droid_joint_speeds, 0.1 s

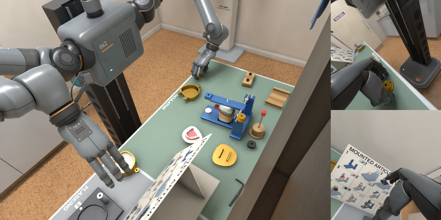R joints 44 131 -40 114 -67 53 -158, 468 -380 309, -1 0 -100, 98 -17 -1, 96, tips 17 -13 122, 29 106 123, 6 107 125, -18 107 121. L joints 66 107 -94 130 133 -53 -96, 325 297 17, -1 -3 -100, 26 97 -3, 49, tips 17 -14 123, 26 -79 125, 6 -79 124, -13 -40 66. Torso joints 662. Base. Camera 789 -471 766, -47 47 -75, 80 59 -14

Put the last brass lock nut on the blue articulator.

[0.01, 0.02, -0.02, 0.01, 0.01, -0.01, -0.01, 0.00, 0.000, 0.000, 0.000, 0.000, 0.000, 0.000, 0.000, 0.000, 0.000, 0.000, 0.000, 0.000, 0.02, 0.04, 0.02, 0.04, 0.00, -0.02, 0.03, 0.51, 0.002, -0.024, 0.000, -0.007, 0.031, 0.000, 0.000, 0.025, 0.000, 0.000, 0.000, 0.000, 0.000, 0.000, 0.000, 0.00]
